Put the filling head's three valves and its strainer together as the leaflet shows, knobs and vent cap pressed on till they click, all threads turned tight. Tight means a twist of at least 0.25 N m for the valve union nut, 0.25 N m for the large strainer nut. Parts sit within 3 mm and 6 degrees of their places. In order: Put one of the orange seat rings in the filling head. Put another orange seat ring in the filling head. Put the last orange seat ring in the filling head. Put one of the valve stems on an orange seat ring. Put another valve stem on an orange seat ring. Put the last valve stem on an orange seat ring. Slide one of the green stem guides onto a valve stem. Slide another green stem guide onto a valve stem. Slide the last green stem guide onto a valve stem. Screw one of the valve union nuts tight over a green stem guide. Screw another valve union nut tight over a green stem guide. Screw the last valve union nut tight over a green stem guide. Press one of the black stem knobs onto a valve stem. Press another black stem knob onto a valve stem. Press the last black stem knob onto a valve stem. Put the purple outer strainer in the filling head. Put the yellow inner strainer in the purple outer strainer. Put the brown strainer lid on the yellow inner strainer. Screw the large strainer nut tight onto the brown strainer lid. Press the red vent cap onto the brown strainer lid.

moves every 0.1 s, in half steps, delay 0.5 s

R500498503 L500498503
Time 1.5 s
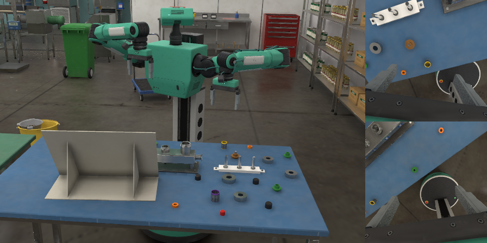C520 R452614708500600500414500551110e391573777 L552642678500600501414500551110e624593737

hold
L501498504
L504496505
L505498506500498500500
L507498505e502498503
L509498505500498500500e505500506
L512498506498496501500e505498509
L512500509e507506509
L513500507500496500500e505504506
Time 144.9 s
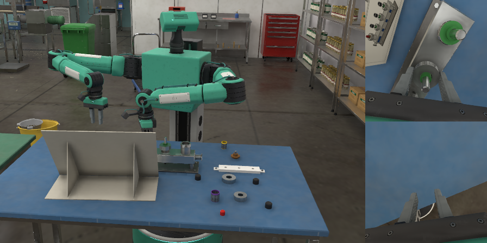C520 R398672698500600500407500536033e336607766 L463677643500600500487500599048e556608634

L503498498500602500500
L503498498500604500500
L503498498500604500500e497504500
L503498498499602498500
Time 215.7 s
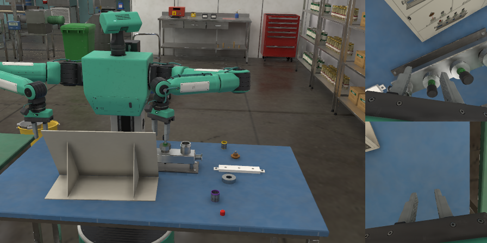C520 R347671647500600500400500508033e268607696 L483661624500600500423500564055e566606668

L571532429e495508491
L571532432e490508485
L571532429e487508480
L570534430e484512477
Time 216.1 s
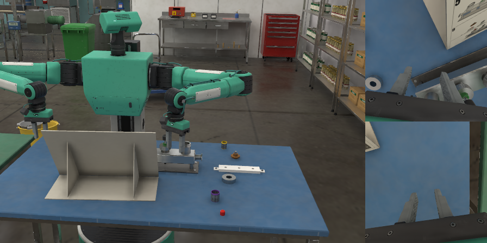C520 R347671647500600500400500508033e268607696 L499668610500600500423500564055e569610672

L570532430e481510472
L567534433
L557534440
L541530455
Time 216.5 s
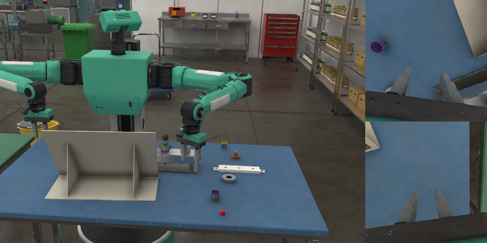C520 R347671647500600500400500508033e268606696 L514675595500600500423500564055e568612671

L528522471
L512510486
L502500496
hold
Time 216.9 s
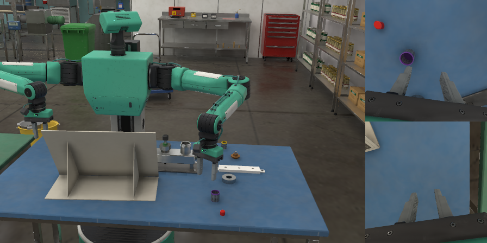C520 R347671647500600500400500508033e268607696 L530683580500600501423500564055e565615666

hold
hold
hold
L498514501
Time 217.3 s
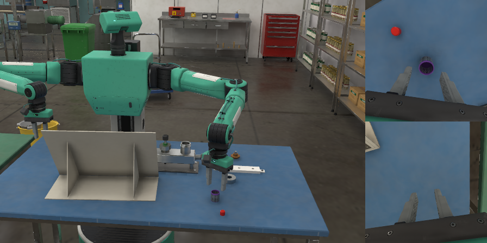C520 R347671647500600500400500508033e268607696 L537688573500600500423500564055e562617662

L497530502
L497532502
L498522501
hold
hold
